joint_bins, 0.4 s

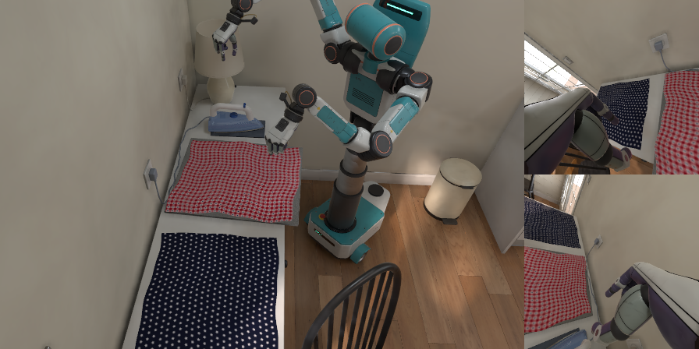R joints 5 147 -22 102 -21 35 160, 450 -458 468, 0 0 -100, 100 0 0, 30, tips 17 5 122, 21 64 123, 7 36 87, -9 32 82, -19 33 74. L joints 77 13 -45 84 36 -102 42, 635 38 380, 0 0 -100, -100 1 0, 27, tips 17 -5 122, 21 -59 122, 7 -36 87, -9 -31 79, -19 -32 72. Torso joints 460. Camera 1374 751 1309, -48 -51 -71, -74 67 2

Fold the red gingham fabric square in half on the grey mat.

141 127 130 152 116 121 136 76 128 128 128 128 127 128 128 128 128 128 128 128 128 128 128 121 137 134 137 150 143 91 75 128 128 128 128 128 128 128 128 128 128 128 128 128 128 128 128
